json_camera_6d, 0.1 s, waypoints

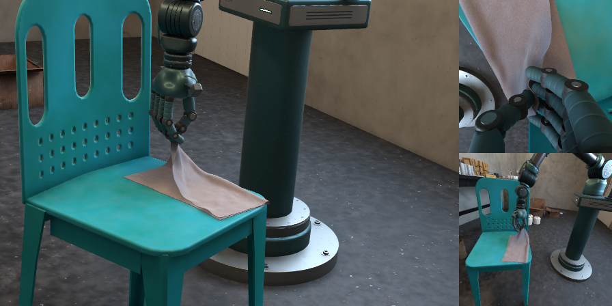R -124 -45 1659, -9 95 31, -86 8 -50, 0, tips 0 -9 145, 35 -3 145, 12 4 148, -12 3 148, -35 -3 145. Camera 1066, 8 -94 -33
{"arm": {"position": [-0.124, -0.045, 1.659], "rotation": [0.494, 0.309, -0.812, -0.865, 0.078, -0.496], "gripper": 0.000, "thumb": [0.000, -0.009, 0.145], "index": [0.035, -0.003, 0.145], "middle": [0.012, 0.004, 0.148], "ring": [-0.012, 0.003, 0.148], "little": [-0.035, -0.003, 0.145]}}

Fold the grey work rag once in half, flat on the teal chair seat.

{"arm": {"position": [-0.126, -0.045, 1.658], "rotation": [0.477, 0.326, -0.816, -0.875, 0.095, -0.474], "gripper": 0.001, "thumb": [0.000, 0.001, 0.140], "index": [0.035, -0.003, 0.145], "middle": [0.012, -0.003, 0.146], "ring": [-0.012, -0.004, 0.145], "little": [-0.035, -0.004, 0.145]}}
